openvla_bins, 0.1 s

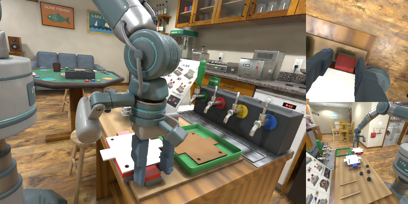R -24 158 346, -10 95 31, -87 7 -48, 51. Camera 295, 10 -95 -30

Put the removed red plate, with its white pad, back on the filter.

128 129 129 128 128 128 145
